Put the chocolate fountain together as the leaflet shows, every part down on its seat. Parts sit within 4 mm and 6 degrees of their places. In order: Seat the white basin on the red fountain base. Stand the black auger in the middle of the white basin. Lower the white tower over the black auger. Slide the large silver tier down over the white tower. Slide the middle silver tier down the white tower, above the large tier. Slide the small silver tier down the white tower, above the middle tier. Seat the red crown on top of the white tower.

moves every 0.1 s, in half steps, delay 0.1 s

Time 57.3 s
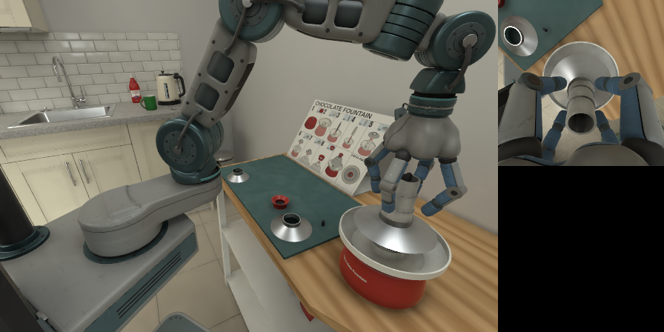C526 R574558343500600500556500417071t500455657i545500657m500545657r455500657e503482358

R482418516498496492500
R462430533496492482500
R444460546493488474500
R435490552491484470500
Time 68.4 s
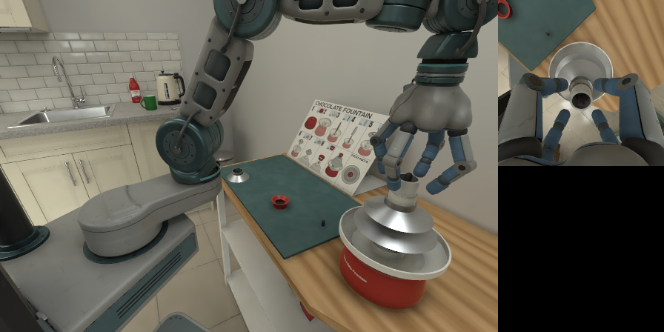C526 R573549343502600500551499414065t500458657i541500657m500542657r458500658e503482359

R445460571486490478500
R437496581483486473500
R435520582484482470500
R437528581484480470500
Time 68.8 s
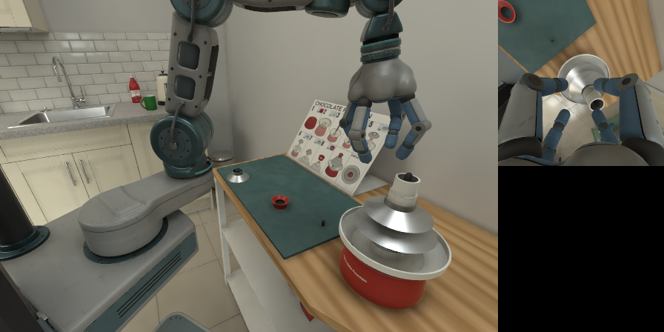C526 R563543358519598491556482419065t500458657i541500657m500542657r458500658e482475370

R440534577485478472500
R440536577486476473500
R438538578488474477500
R437538581490474480500
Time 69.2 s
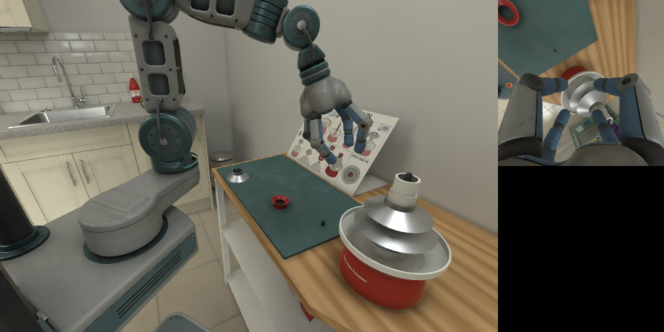C526 R550550374541590487563461432065t500458657i541500657m500542657r458500658e457473379

R438540583493474488500
R437540584496472498500
R437542584497472502500
R437540584497472502500
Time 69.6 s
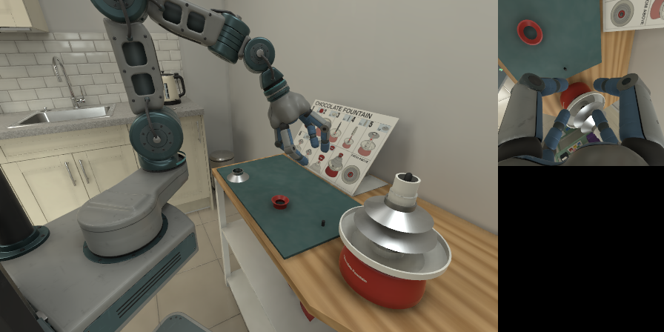C526 R537558391550586492572454448065t500458657i541500657m500542657r458500658e443473380

R436540587497472502500
R438540585498472501500
R438540583498472501500
R437540584497472502500e489500521
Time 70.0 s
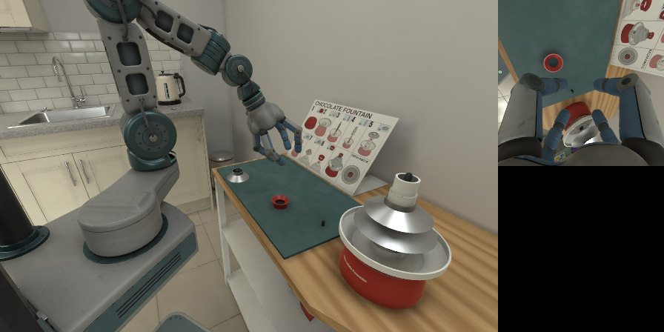C526 R524566410550586499581453464065t500458657i541500657m500542657r458500658e438473381

R437540584498472508500e497502530
R438540583498474515500
R445536579495474522500
R448536576493474528500
